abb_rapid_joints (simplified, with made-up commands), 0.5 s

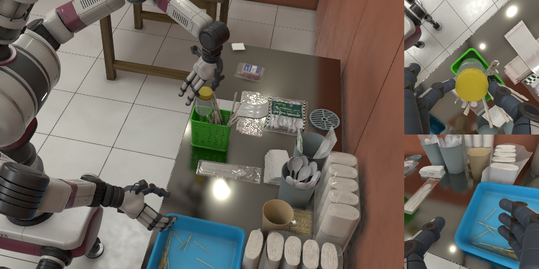R joints 125 33 28 128 -7 54 43, 600 -147 144, 83 30 -47, 34 -94 0, 81, tips 0 -50 145, 23 49 147, 0 49 146, -23 48 146. L joints 131 29 45 73 -55 -82 -108, 626 282 246, -8 7 -99, 72 69 0, 46, tips 0 33 145, 23 -81 144, 0 -30 146, -23 -81 144. Torso joints 183. Camera 802 -920 1272, -10 69 -72, 98 19 5
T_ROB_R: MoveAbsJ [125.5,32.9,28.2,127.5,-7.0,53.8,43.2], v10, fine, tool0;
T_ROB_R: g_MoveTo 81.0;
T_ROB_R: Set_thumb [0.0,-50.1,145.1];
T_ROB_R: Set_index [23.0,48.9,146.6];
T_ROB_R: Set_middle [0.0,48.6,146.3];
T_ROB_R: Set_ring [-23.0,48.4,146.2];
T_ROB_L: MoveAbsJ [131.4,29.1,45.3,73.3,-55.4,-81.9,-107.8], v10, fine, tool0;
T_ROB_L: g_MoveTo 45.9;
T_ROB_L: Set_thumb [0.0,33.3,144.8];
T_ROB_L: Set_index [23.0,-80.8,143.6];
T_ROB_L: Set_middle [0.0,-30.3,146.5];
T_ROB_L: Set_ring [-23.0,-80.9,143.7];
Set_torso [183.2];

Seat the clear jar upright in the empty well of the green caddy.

T_ROB_R: g_MoveTo 81.7;
T_ROB_R: Set_thumb [0.0,-50.6,145.1];
T_ROB_R: Set_index [23.0,49.3,146.5];
T_ROB_R: Set_middle [0.0,48.9,146.3];
T_ROB_R: Set_ring [-23.0,48.7,146.2];
T_ROB_L: MoveAbsJ [130.0,28.9,44.7,74.2,-55.9,-79.6,-107.0], v40, fine, tool0;
T_ROB_L: g_MoveTo 30.5;
T_ROB_L: Set_thumb [0.0,27.2,143.8];
T_ROB_L: Set_index [23.0,-80.9,143.6];
T_ROB_L: Set_middle [0.0,-20.4,144.5];
T_ROB_L: Set_ring [-23.0,-81.0,143.7];
